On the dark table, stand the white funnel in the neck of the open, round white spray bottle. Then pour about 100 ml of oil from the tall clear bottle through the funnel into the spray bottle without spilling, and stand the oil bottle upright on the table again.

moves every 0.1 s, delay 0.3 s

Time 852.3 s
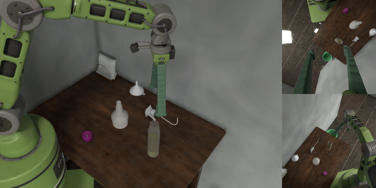C541 R517670435500600500490500599140e423570421

hold
R500503507498497500500
R501508517494493499497
R501512527491490498500
R500515532490488498495
R499516533489486498500
R499517534489485497500
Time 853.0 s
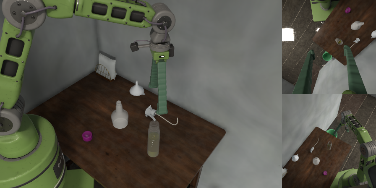C541 R517672440501600494483506598140e423571424

R498517535490485497500
R497516534490485497497
R496516533490485497500
R495517533489485497500
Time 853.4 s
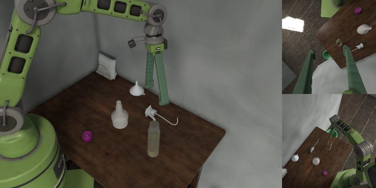C541 R517679455507597478463523590135e425573434

R495517532490485497500
R495517531490485497496
R494516530490485497500
R493516530490485497500
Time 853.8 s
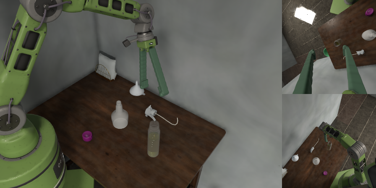C541 R515686469518592465445539574132e425576445

R493516529490485497500
R494516528490484497497
R494517527490484497500
R493516527490485497500
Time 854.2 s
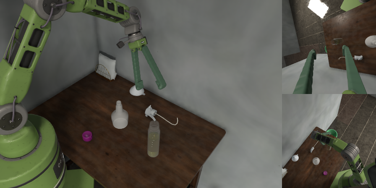C541 R512694482531585456433552553128e424581457

R493516526490485497500
R494516526490485497497
R495515526489485496500
R495515526489484496500
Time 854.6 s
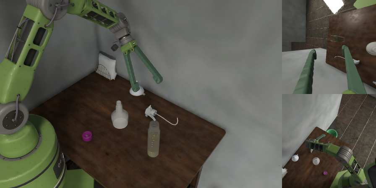C541 R509701494545575452426561527125e422586468

R494516526490484497500
R495516525490485497496
R496516525490485497500
R496516526490484497500
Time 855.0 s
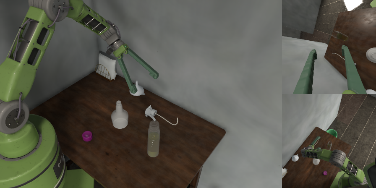C541 R507707506560565453426568499122e419593479

R495515525490484496500
R495515525490485496497
R496516527490485497500
R497517527489484497500
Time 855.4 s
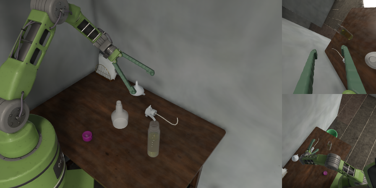C541 R505714517573554459433568471118e415600489

R496517527489484497500
R496517528490484497497
R496518529490484497500
R496519528490484497500
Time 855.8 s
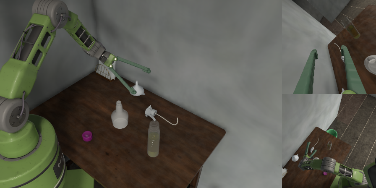C541 R503722528584544468446564446115e412609497

R495519529490484496500
R495519530490484496500
R495519531490484497500
R495520531490484498500
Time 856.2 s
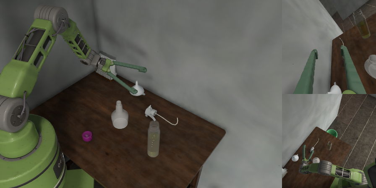C541 R501730541592536482463556426112e409618504

R495521530490484497500
R494521531490483497500
R493522532490483497500
R493522531490484497500
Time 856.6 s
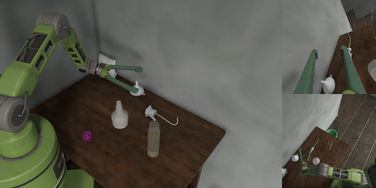C541 R499738554595530498485544412112e406628509

R493523531490484497500
R492522532490484497500
R492522531490483496500
R492522531491483496500
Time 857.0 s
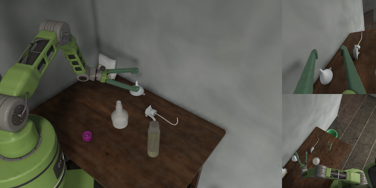C541 R496748568595526516508530405112e406638513

R492521529491484496500
R491519528491485496500
R492517525492486496500
R494514521493488497500
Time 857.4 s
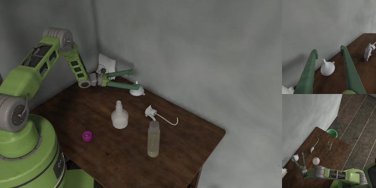C541 R492758582591525534532514406112e406648515

R496510514495492498500
hold
R499501501
hold
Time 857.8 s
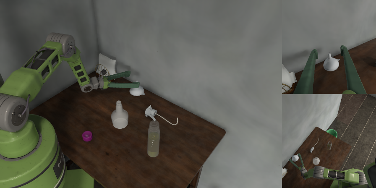C541 R489764592585524547548501412112e407656515

hold
R505508502
R512521505
R515531506
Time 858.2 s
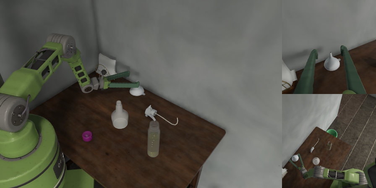C541 R488765593584524548550500413112e408657515

R513533505
R509531504
R506528503
R504523501
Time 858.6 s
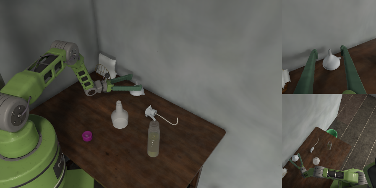C541 R493775595584524548549500413112e410666515

R502517500
R500510500
hold
hold
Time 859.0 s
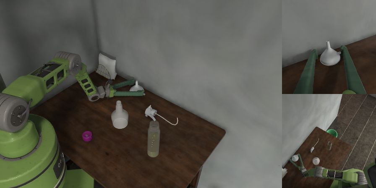C541 R496786596584524548549500413112e411680513

R500500500500499500476
hold
R501500500500500500500
R500500500
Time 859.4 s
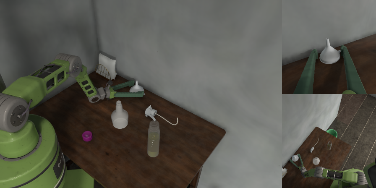C541 R496787596584524548550500413112e411682513

hold
hold
hold
hold
